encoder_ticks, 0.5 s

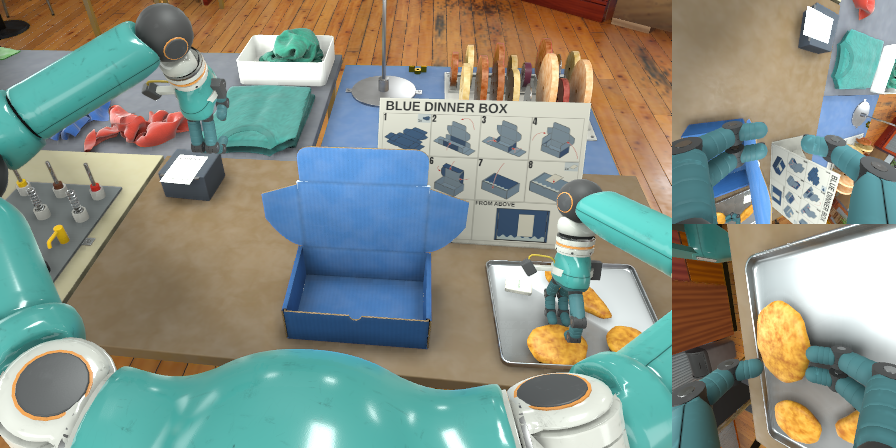R joints 73 74 -66 85 101 -101 28, 415 -384 33, -45 2 -89, 89 -1 -45, 41, tips 0 -29 130, 12 29 131, -12 29 131. L joints 114 70 -65 96 89 -90 -130, 574 209 340, 45 -3 -89, 89 -3 45, 32, tips 0 25 129, 12 -24 131, -12 -24 130. Torso joints 449. Base. Camera -196 -77 805, 75 10 -65, 9 -99 -5
2884,2889,1302,3012,3200,900,2366,41,0,-29,130,12,29,131,-12,29,131,3345,2844,1309,3139,3065,1023,574,32,0,25,129,12,-24,131,-12,-24,130,449,0,0,2048

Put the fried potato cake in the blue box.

2946,2890,1243,2986,3271,816,2362,40,0,-30,130,12,27,131,-12,28,131,3345,2844,1309,3139,3065,1023,574,32,0,26,130,12,-24,131,-12,-23,130,450,0,0,2048
